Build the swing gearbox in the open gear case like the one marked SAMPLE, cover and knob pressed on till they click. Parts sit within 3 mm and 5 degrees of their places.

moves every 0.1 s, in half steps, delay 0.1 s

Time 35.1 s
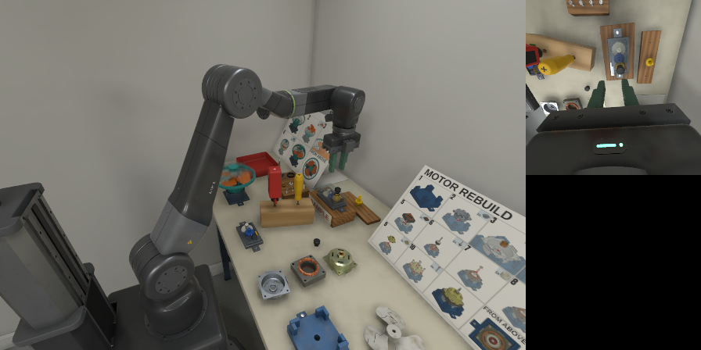C532 R565612434499600502592500539030e487534388

R578562525498500499500
R569570524
R559574521500500497500
R550574517500500497500
R539566511
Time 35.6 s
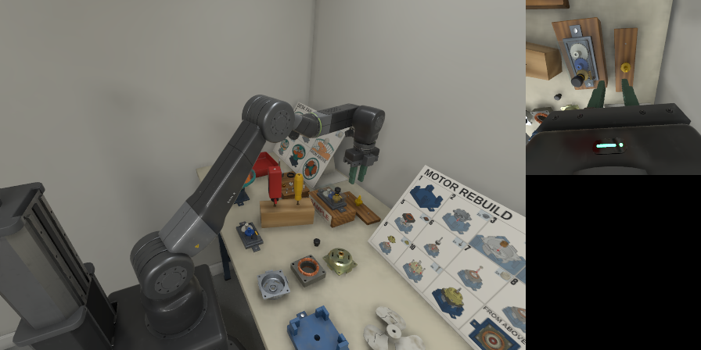C532 R586630441499600500592501539030e505554399

R525554506
R512536504
R506520502
R503508500
R498504499
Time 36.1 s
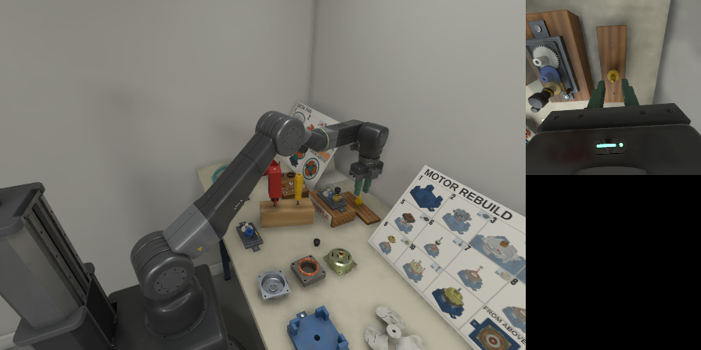C532 R592643444500600500592500539030e512564403

hold
hold
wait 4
R497496498
hold
hold
